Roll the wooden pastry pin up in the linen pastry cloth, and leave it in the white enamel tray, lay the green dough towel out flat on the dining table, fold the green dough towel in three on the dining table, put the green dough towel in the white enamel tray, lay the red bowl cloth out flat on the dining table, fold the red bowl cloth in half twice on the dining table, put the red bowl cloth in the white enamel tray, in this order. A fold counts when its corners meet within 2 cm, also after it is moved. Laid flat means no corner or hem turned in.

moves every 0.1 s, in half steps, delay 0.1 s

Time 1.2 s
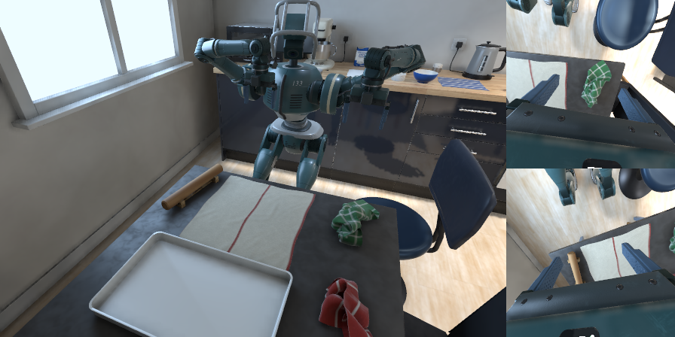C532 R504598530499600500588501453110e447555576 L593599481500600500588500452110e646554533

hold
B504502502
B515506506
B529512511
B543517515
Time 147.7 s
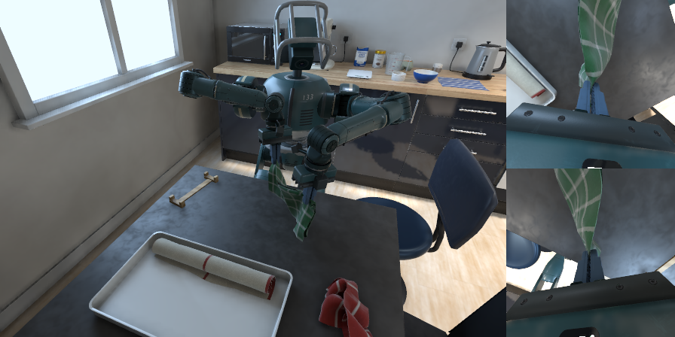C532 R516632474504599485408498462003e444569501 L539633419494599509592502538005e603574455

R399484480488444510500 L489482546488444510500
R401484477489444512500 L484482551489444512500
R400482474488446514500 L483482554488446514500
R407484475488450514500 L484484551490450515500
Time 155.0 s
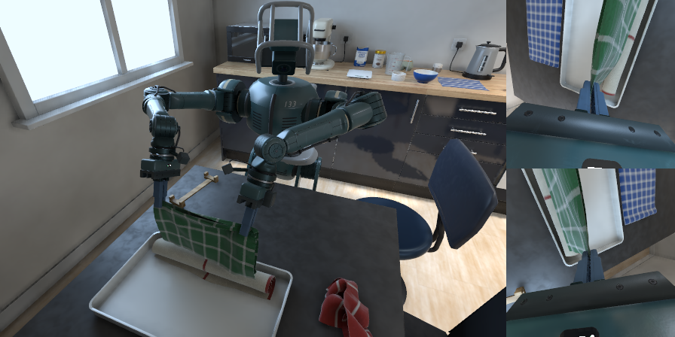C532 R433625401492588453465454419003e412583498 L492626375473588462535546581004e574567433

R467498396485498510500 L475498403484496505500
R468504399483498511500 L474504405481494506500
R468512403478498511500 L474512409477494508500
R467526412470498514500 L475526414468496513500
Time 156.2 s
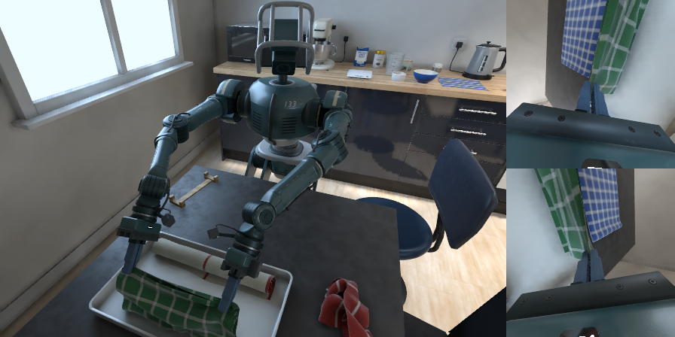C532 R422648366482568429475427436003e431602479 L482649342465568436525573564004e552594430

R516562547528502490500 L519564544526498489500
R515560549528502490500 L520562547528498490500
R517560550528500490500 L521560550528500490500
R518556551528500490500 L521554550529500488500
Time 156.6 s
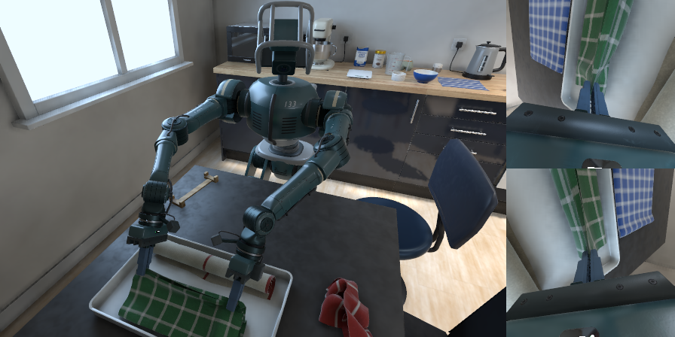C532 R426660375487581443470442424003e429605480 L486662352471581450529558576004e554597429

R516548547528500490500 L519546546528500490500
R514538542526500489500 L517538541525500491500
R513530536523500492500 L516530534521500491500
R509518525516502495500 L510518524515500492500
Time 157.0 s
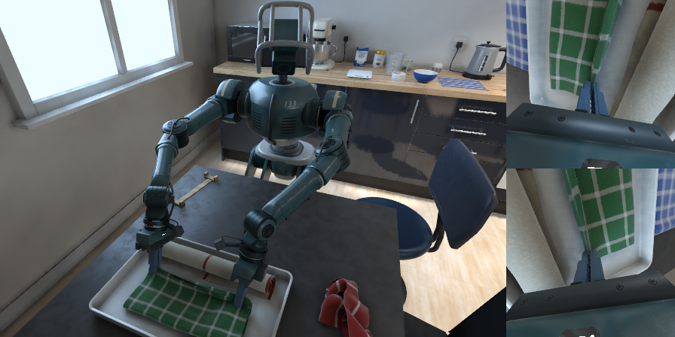C532 R429670384494591459467460415003e429608480 L489671361477591466533541585004e555600429

R505510516509502496500 L508512515509500496500
R501506507505500498500 L505506507505500498500
hold
R499504502
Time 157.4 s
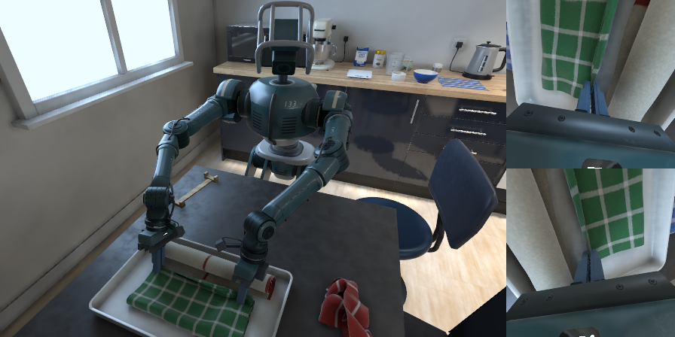C532 R430671387496593464466465413003e430608480 L490673364479593471534535587004e555601429

hold
hold
hold
R497502501505500498510 L501500498504498497510
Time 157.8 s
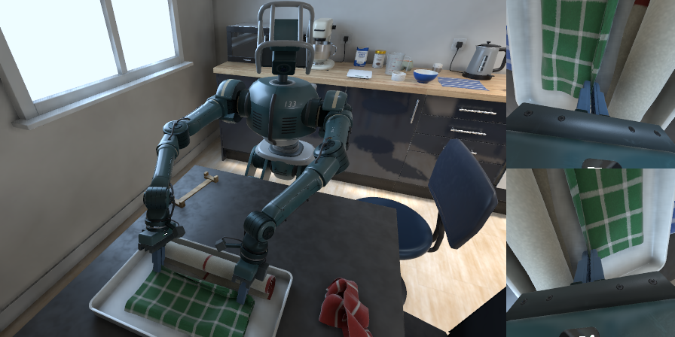C532 R430671387496593465466465413003e430608480 L490673364479593471534535587004e555602429

R499500502508500498514 L501498498506500497513
R502498501504500497500 L499496502
R504492502 L500490504500500500500
R502484505503502499500 L501484507503500499500
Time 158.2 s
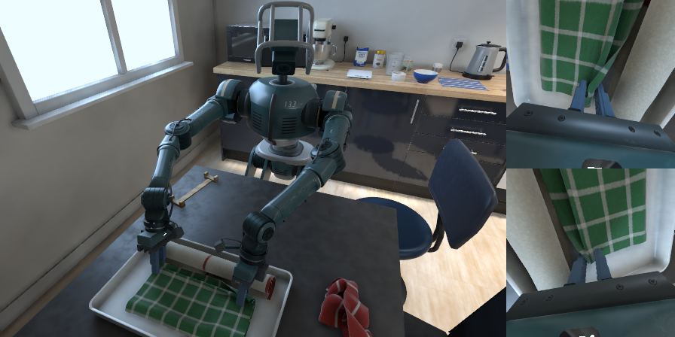C532 R430671387497594467466468411017e432608479 L490672364480595474535532588017e552602430

R502478508508500498500 L502480508508500498500
R504472509 L503474511508500498500
R506472510504500497500 L503470511
R504474509 L504472509503500499500
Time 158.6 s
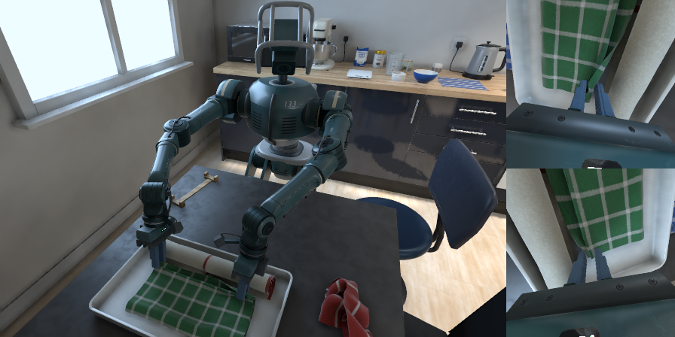C532 R431666389498596471466472410017e431606479 L491668365482596478535528590017e553600430

R502478508505500498503 L503478506504500497503
R502472508508500498500 L503472511506500497500
R507460513509500496500 L503460515508500498500
R509448521506500497500 L508450523508500498500
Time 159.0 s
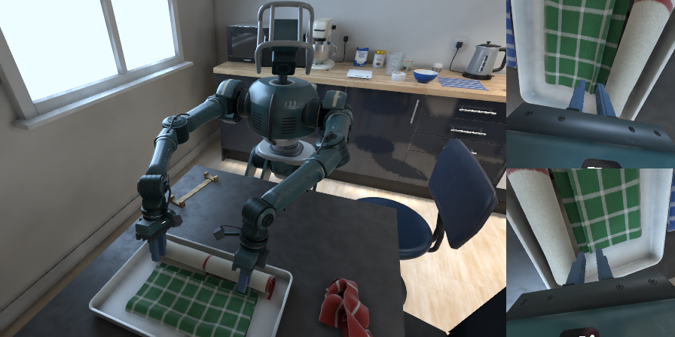C532 R432661391499597475465476409020e430603479 L492662367483597481535524590020e554596429

R510446528 L511446526505500498500
R512446529503500499500 L512446529
R511452526e476466519 L511452526
R508466520 L508464520
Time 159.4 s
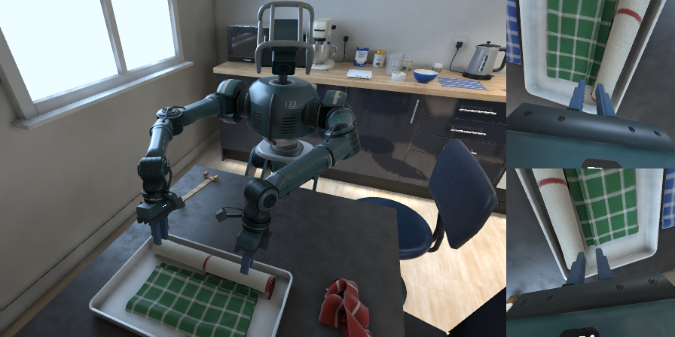C532 R433651395500597477465478409020e426597483 L494652372484597483535521591020e560588429

R504478514 L505478512
L502490505
R502496501
hold
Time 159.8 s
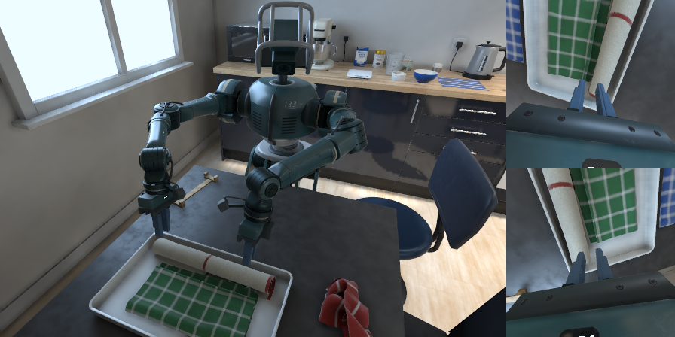C532 R435645399500597477465479409020e423593485 L495646375484597484535521591020e564584429

hold
R499496511500502500510 L496502503500500500512
R499490527501502498500 L492502502
R499478554502502496500 L484504505502500501500
R501470575502502496500 L477508508
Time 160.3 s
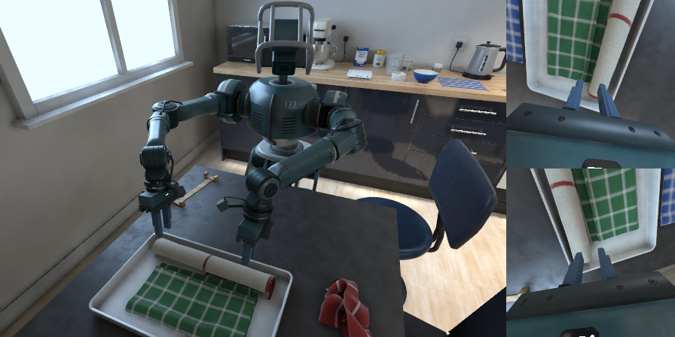C532 R435644401501597478464479409030e421592487 L494647375484597484535521591032e563584429

R500462590503504495500 L471510512502500501500
R501458600505504496500 L469508511502500501500
R500456602505504496500 L469508511504500502500
R502456603506504494500 L469510511
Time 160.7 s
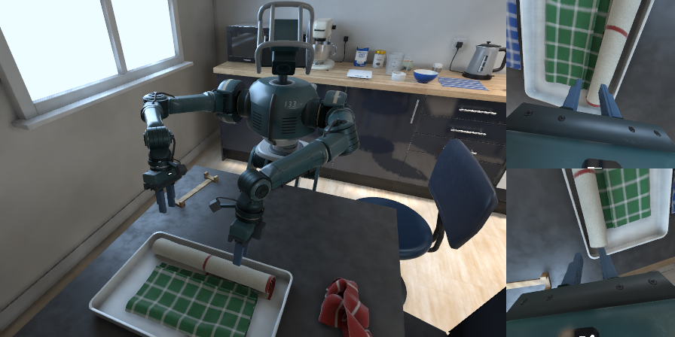C532 R435637419502598479461482410030e409588501 L489648377484598485535520592032e558586429

R500458602506504494500 L469510511501502503500
R500456602506504494500 L469510511501502503500
R501456605505504496500e472488578 L469508511
R500456602505504496500e476490580 L468510513502500501500
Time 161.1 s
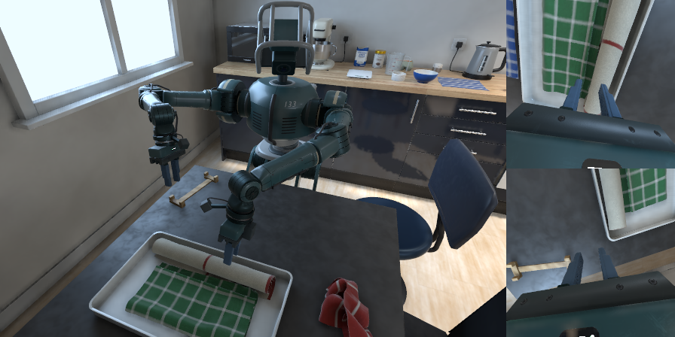C532 R435628440505598482458485410030e400586517 L482650380482597487536519591032e553588431

R501458596505502496500e481490578 L469508511504500502500
R501462587505502496500 L475508509
R500474564505502496500 L483506507
R499482540 L488504505
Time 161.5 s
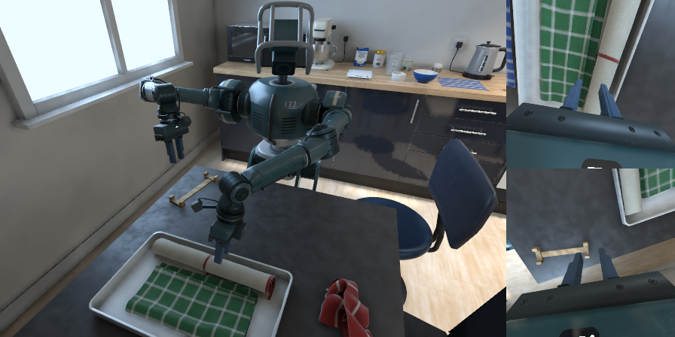C532 R435620460507598483456488411030e396584533 L476652382481598489536518592032e547591433

R500492518
R502496505 L498502499
hold
R500500500
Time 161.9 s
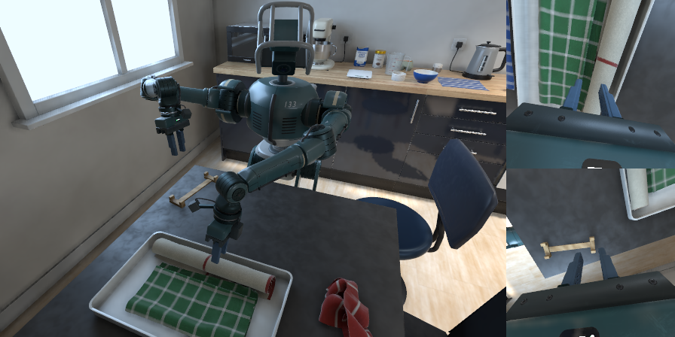C532 R435618466508598485455490411030e395585537 L475653382481598489535518592032e545592433

hold
hold
L500498500
L502498501
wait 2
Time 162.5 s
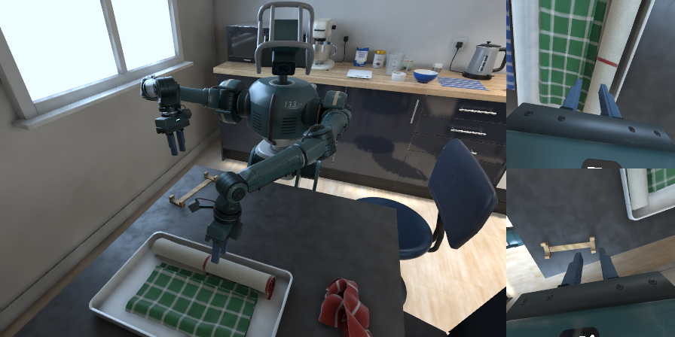C532 R435618466508599485455490411030e395585537 L475652383481598489536518592032e546591433

hold
L501500498
L504500497 B499500499
L505500498 B499500498
L506500497502498501500 B499500497
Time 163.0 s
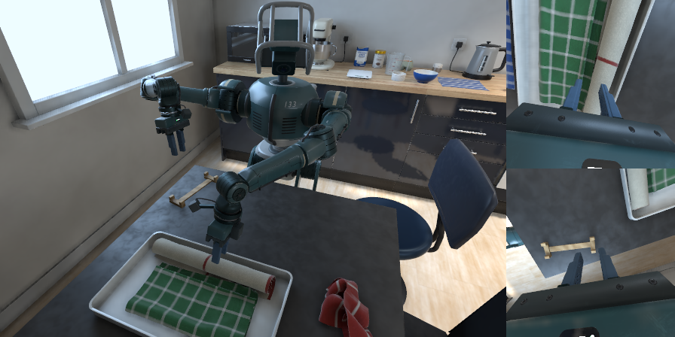C532 R434618466508599485455490411030e395585537 L475652382481598489536518592032e546591433

L509500496 B500500496
L512500495500498500500 B500500495
L513498493 B499499494
L515500492500496500500 B499499492
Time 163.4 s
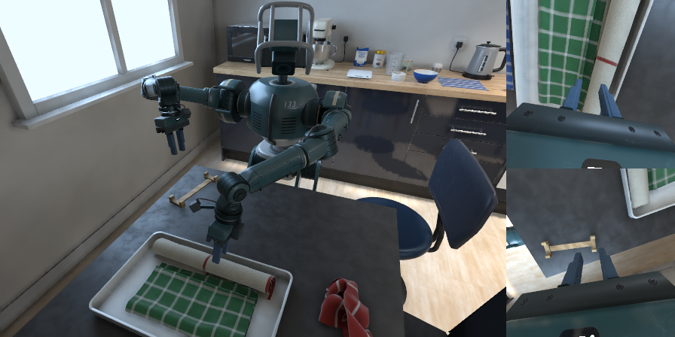C532 R434618467508599485454490412030e395585539 L475652382481597489535517592032e547591432

L518500492 B499499491
L522500489500496500500 B499499490
L524500488500496500500 B498499490
L524500488500496500500 B498499489
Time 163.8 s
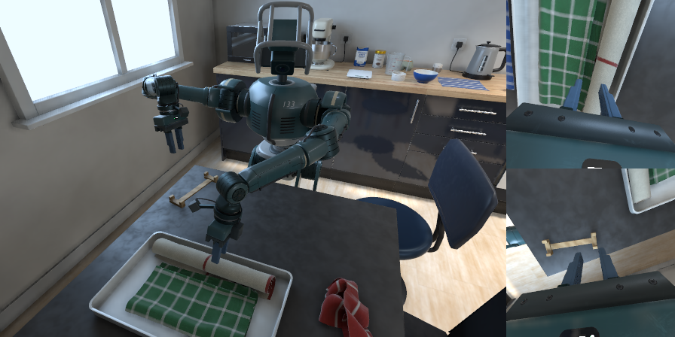C532 R432618470507599484452490413030e395585543 L475652382481597489536517592032e547591431

L527500487500496500500 B498500488
L530500486500494500500 B498499487
L531498485500494500500 B498499486
L534498484500494500500 B498499485
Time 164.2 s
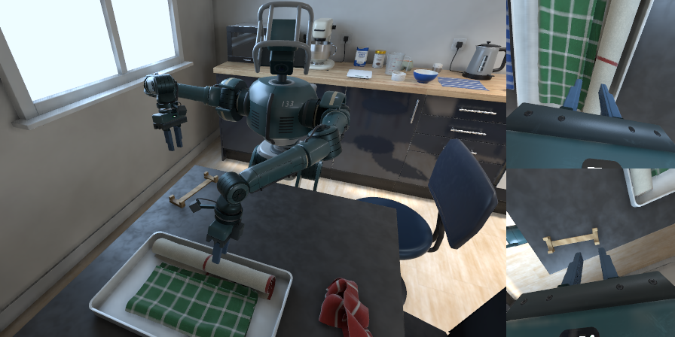C532 R430618474507599484449490414030e396585548 L475653382481597489535517592032e548590429

L534500484500494500500 B498499484
L539502482500492500500 B498499483
L539500482500492500500 B497498482
L540500480500492500500 B497498481
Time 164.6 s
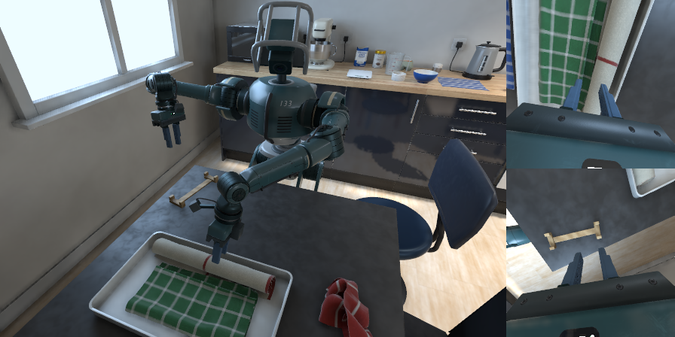C532 R427618480506598484445490417030e396585555 L475652382481597489535518592032e549589428

L542500481500494500500e532490492 B497498481
L544500481500492500500e534490491 B497499480
L545500479500492500500e538490493 B497499479
L548500478500492500500 B497499478
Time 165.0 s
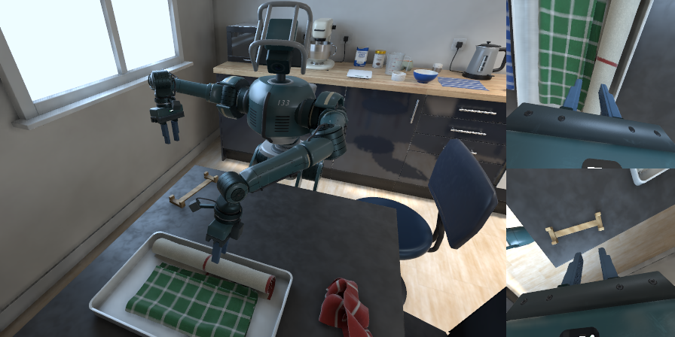C532 R424618487505598484441490420030e397584564 L475652383480597489535518592032e550587426

L548500478500492500500 B497498478
L549500476500490500500 B497498478
L550500474500490500500 B497498477
L552500475501490498500 B497499477
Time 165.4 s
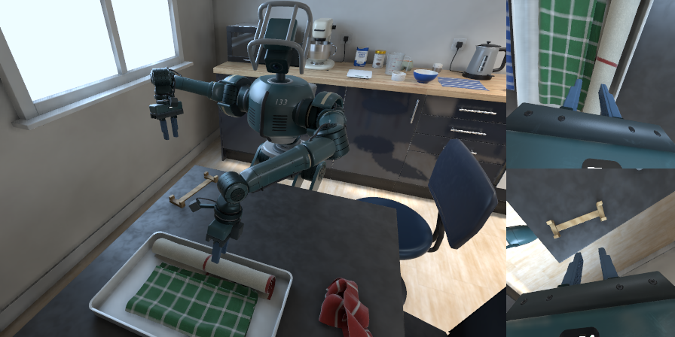C532 R421618496504598483436490424030e399584574 L475652383480597489535518592032e551586424

L553500476501492498500 B497498476
L553500476500490500500 B496498476
L554500475500490500500 B496498475
L554500475500490500500 B496498475
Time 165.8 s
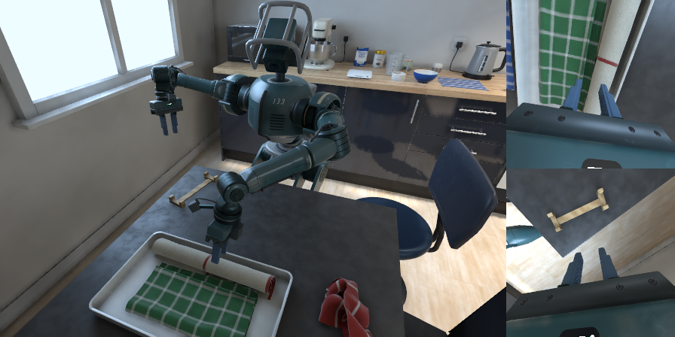C532 R418618505503598483431490429030e402584585 L475652382481598489536517592032e551585422

L555500473500490500500 B497498475
L557500474500490500500 B497498474
L557500474500490500500 B496498474
L557502474500490500500 B496498474
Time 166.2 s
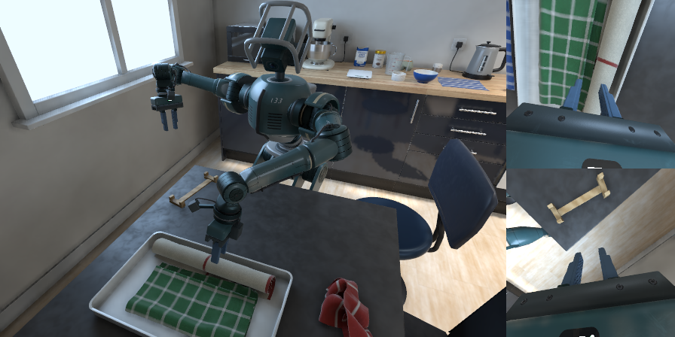C532 R416618515502598483425490434030e406584596 L475652382480597489536518592032e552585421

L557500474500490500500e542494497 B496498474
L557500474500490500500e542494497 B496498474
L557500474500490500500e542496497 B496498474
L557500474500490500500 B496499474
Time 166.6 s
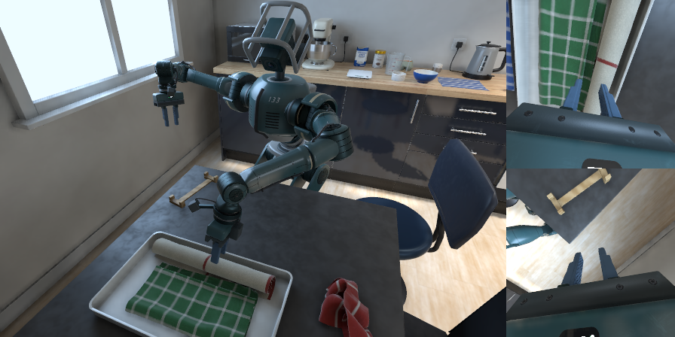C532 R414618525501598483421490440030e411585607 L474652383480597489536518592032e552585420

L558500472500490500500 B497499474
L557500474501490498500 B497498474
L556500475501490498500 B496498474
L554500475500490500500 B496498474
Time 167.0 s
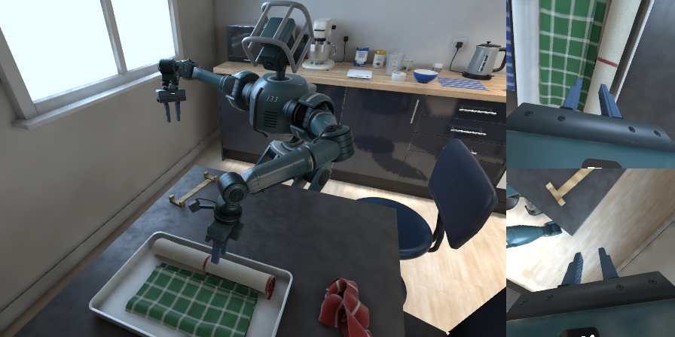C532 R414618536499598483416490446030e416584617 L475652382480597489536517592032e553585419

L557500474500488500500 B496498475
L555502473500490500500 B497498475
L554500475500490500500 B497498475
L553498476500490500500 B497498476
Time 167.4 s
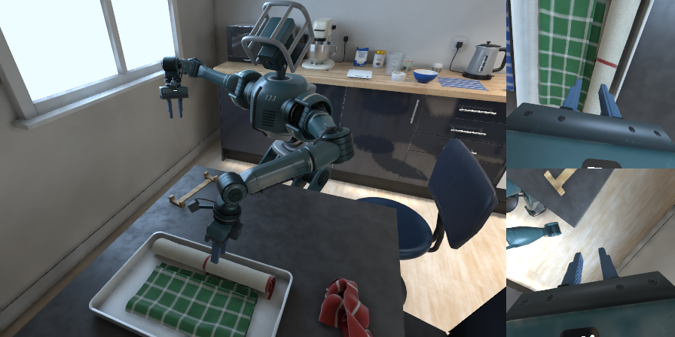C532 R414618546498598483413490453030e422584627 L474653383480597489536517592032e553586419

L553500476500490500500 B496498476
L551500477500490500500 B496498477
L549500476500492500500 B496498477
L549500476500492500500 B497499477
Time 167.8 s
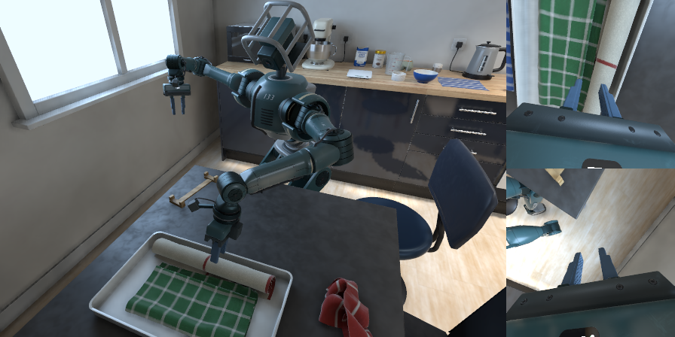C532 R415618556497598483409490459030e429584636 L474652383480597489536517592032e553588419

L549502476501492498500e537504504 B497499478
L548502478499490497500e530500503 B497499479
L544500478498492499500 B497498480
L543500480500492500500 B497498480
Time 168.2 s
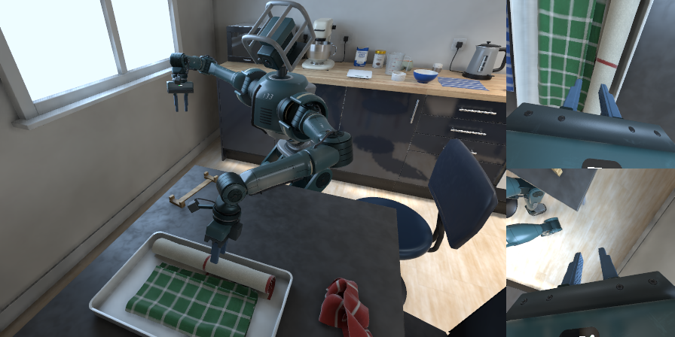C532 R416618564496598483407490465030e436584644 L474652383481598489536517592032e553589419

L542500481500492500500 B498498480
L539500482500492500500 B498499481
L537500481500494500500 B498499482
L537502481500494500500 B497499484
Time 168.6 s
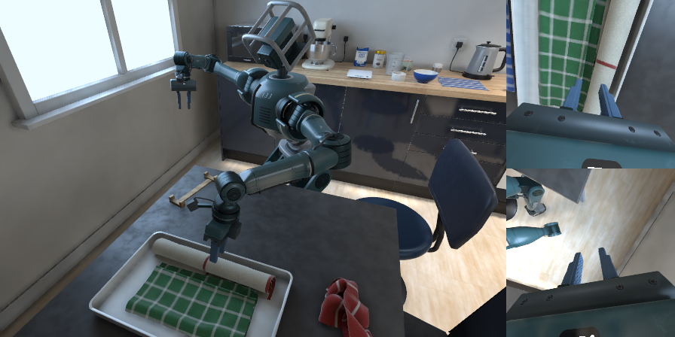C532 R418618572495598484405490470030e442584650 L473652383481597489536518592032e553591419

L536500483500494500500 B497499484
L533500486500494500500 B498499485
L531500485500494500500 B498499486
L528500485500494500500 B498499487
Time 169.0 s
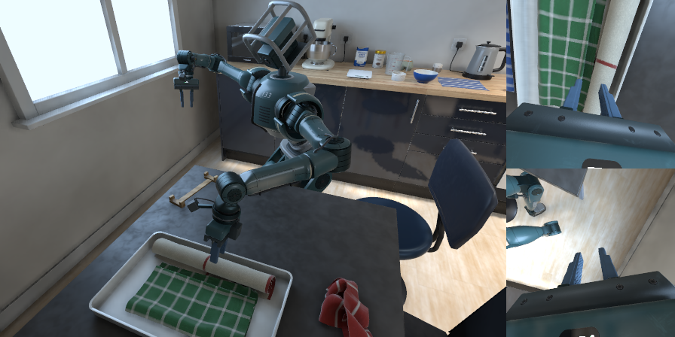C532 R420618579494598484404490475030e447584655 L474652383481597489537518591032e553594419

L527500487500494500500 B498499487
L524500488 B499499488
L522500489500496500500 B499499490
L521500491500496500500 B499499491
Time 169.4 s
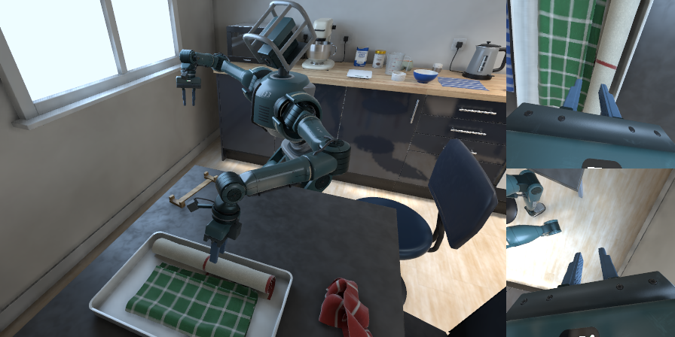C532 R421618584493598484403490478030e451584659 L473652383480597489536518591032e553596420

L518500492 B498499492
L515500492500498500500 B499499492
L513500493 B499500494
L510500494500498500500 B499500495
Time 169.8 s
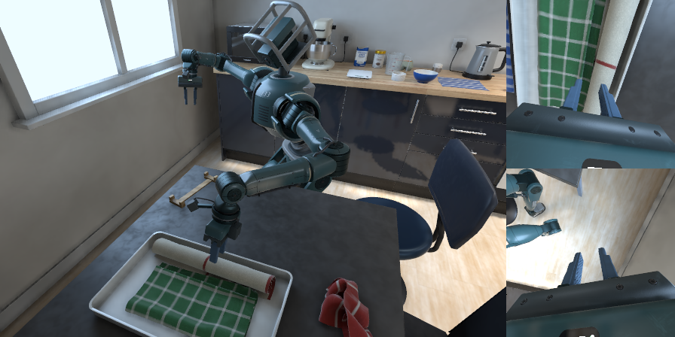C532 R422618587493598484402490481030e454584662 L474652383480597489537518591032e553597420

L510500494500498500500 B499500496
L506500497500498500500 B500499497
L503500499 B500500498
hold
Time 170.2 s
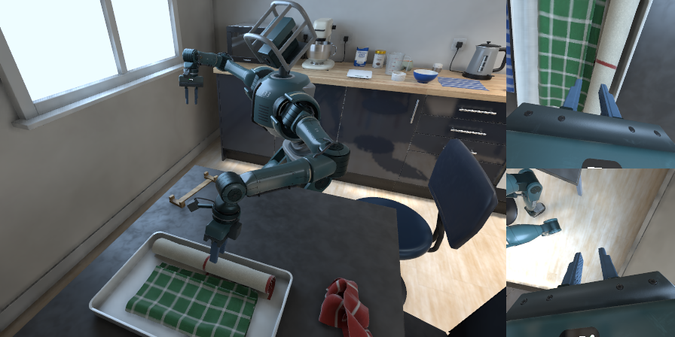C532 R423618588493598484402490482030e456584663 L474652383480597489537518591032e552598421

L503500499
hold
L500500500
hold
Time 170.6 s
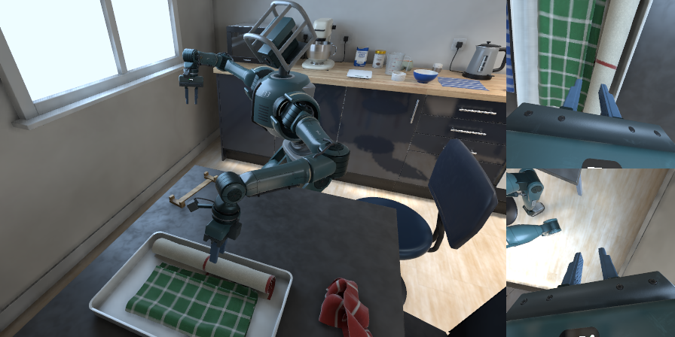C532 R423618589493599484402490482030e456584663 L474652383480597489537518591032e553598421

hold
L495504493505500496500
L489510483511500492500
L479520471519498485500
L474530464524498481500
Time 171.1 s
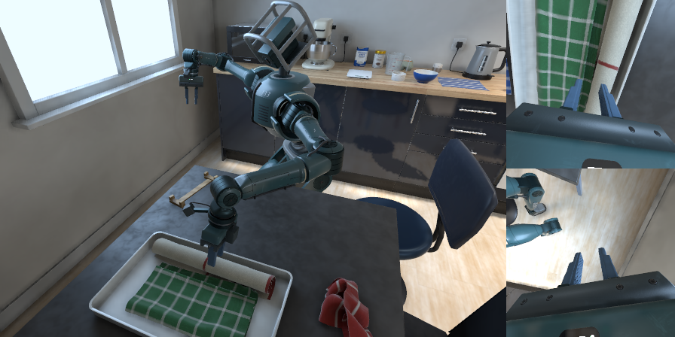C532 R423618589493598484402490482030e456584663 L472654380484599494537511592032e548596420

L475534466520498484500
L481538472514500487500
L490532481508500493500
L494524490
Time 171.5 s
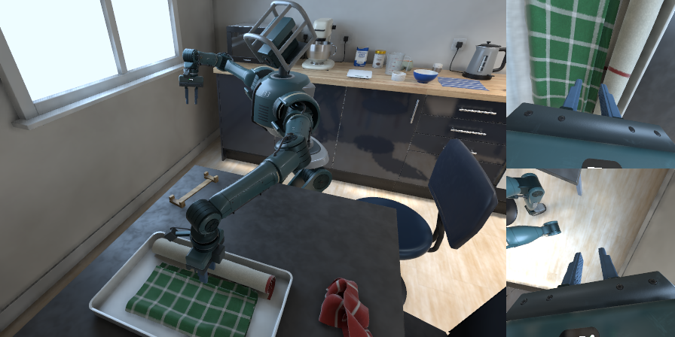C532 R423618589493598484402490482030e456584663 L467661374496600508537494593032e525593421

hold
hold
L501500498
hold
hold
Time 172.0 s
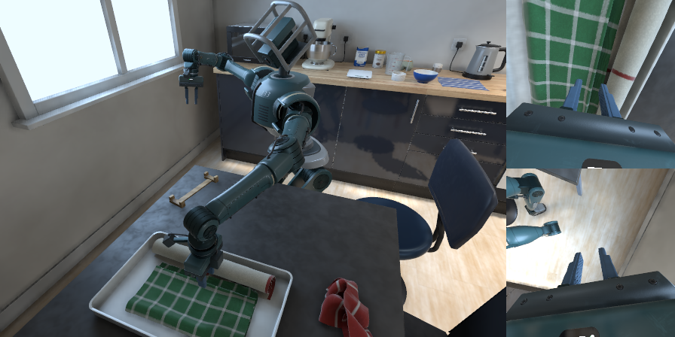C532 R423618589493598484402490482030e456584663 L467663373496600509537494593032e521595422

L500504500
L500508500
L500514500
L500522500
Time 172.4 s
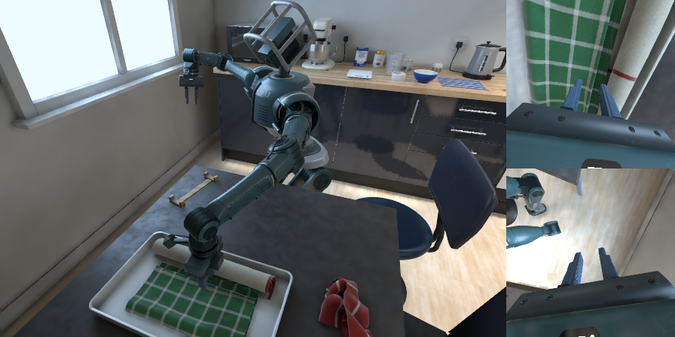C532 R423618589493599484402490482030e456584663 L467665373496600508537494593032e521595422

L499528502
L499530502
L500530500
L500528500
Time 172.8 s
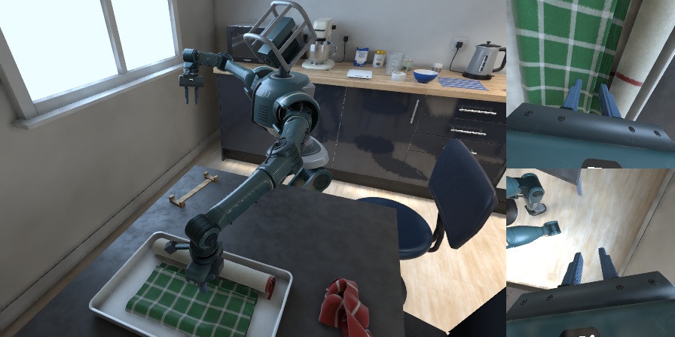C532 R423618589493599484402490482030e456584663 L467670374496600509537493593032e520598422

L500522500
L500514500
hold
hold
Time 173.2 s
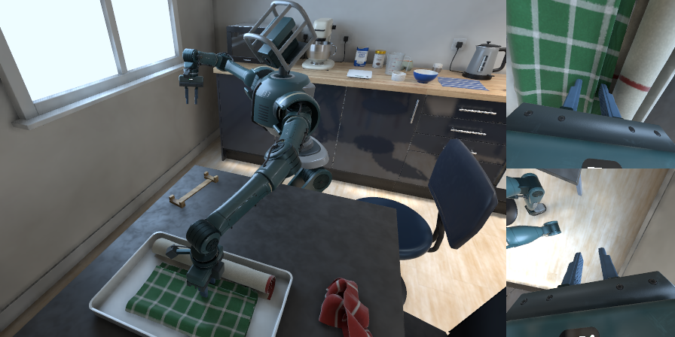C532 R423618589493598484402490482030e456584663 L467674373496600508536494593032e519600422

L500506496500500500495
L498506492500500500490
L497504489500500500488
L497504489501500498490
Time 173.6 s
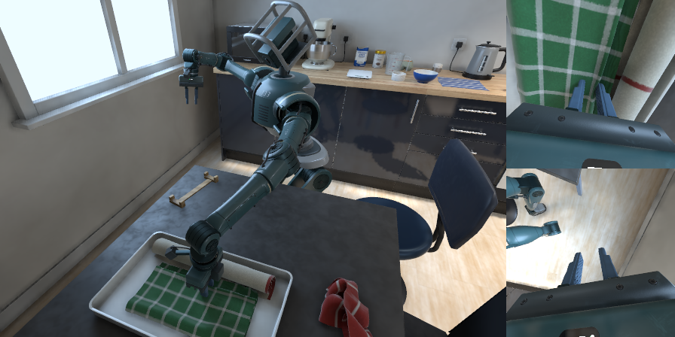C532 R423618589493598484402490482030e456584663 L467674372495600508536495593018e518600422

L495504488501500498492
L497504489500500500494
hold
L499502497500500500495
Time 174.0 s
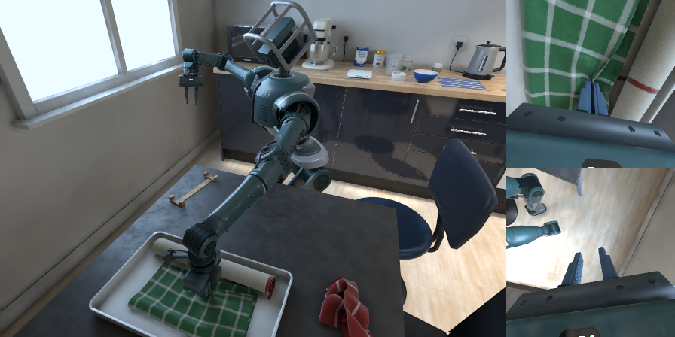C532 R423618589493598484402490482030e456584663 L466674370496600508536494593003e513603424

L501498498
L500494500
L500486500
L500482500
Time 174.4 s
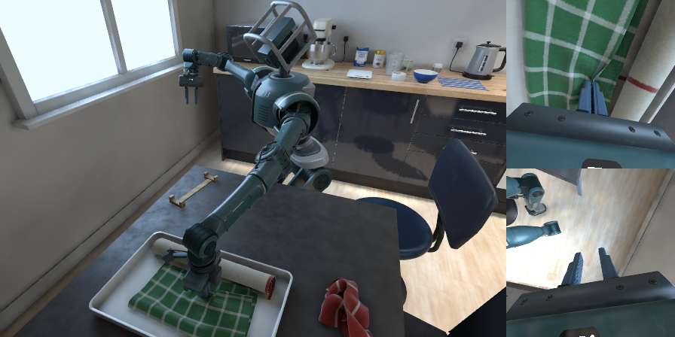C532 R423618589493599484402490482030e456584663 L466673370496600508536494593002e513603424

hold
hold
hold
hold
L501494503
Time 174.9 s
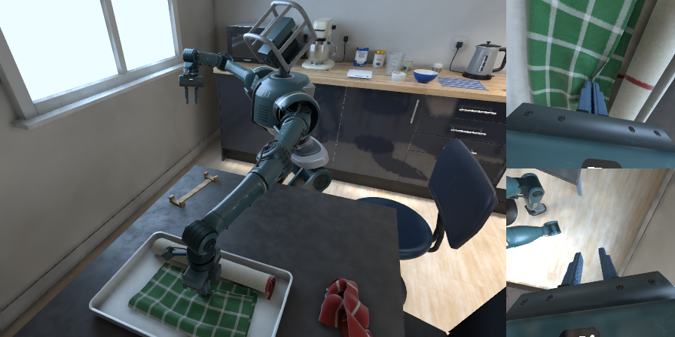C532 R423618589493599484402490482030e456584663 L466671370496600508536494593002e513601424

L502490508
L506484514
L509484521497500501500
L512490524495500502500
